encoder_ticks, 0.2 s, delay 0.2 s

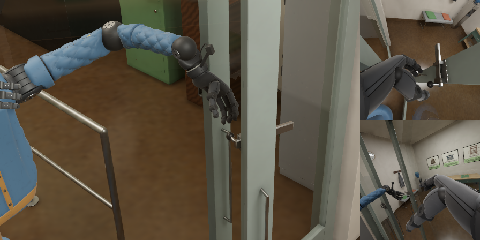R joints 153 36 -99 134 -117 36 -34, 287 70 1638, 6 86 -51, 94 13 33, 96, tips 17 -13 122, 29 106 123, 6 107 125, -18 107 121. L joints -47 112 53 74 96 -61 112, 585 562 1440, 65 -49 -58, -12 -82 56, 53, tips 17 -12 124, 27 -81 125, 6 -82 125, -16 -82 121. Torso joints 630. Camera 1538 -482 2415, -60 55 -57, 70 71 -6
3787,2456,920,3572,716,2458,1660,96,17,-13,122,29,106,123,6,107,125,-18,107,121,1516,3317,2648,2887,3135,1353,3321,53,17,-12,124,27,-81,125,6,-82,125,-16,-82,121,630

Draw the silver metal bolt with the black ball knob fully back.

3788,2457,920,3571,719,2457,1657,96,17,-13,122,29,106,124,6,107,125,-18,107,121,1494,3325,2659,2879,3135,1361,3323,46,17,-18,124,27,-77,125,6,-81,125,-15,-77,121,630
